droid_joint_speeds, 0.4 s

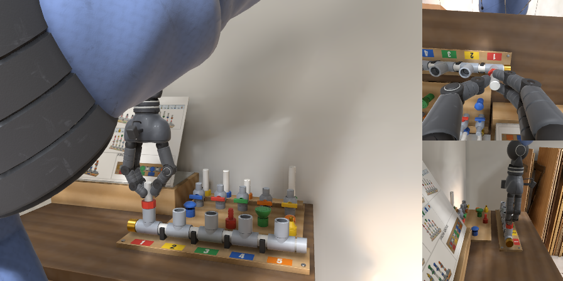R joints 125 16 -109 127 -63 21 97, 533 40 952, 0 0 -100, -23 97 0, 2, tips 0 -14 175, 15 9 176, -15 13 177. Torso joints 568. Camera -35 -471 1168, 85 51 -14, 51 -86 -1

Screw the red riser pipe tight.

[-0.01, 0.00, 0.01, 0.00, -0.02, -0.01, 0.47, 1.00, 0.000, 0.000, 0.000, 0.000, 0.000, 0.000, 0.000, -0.004, -0.002, 0.000]
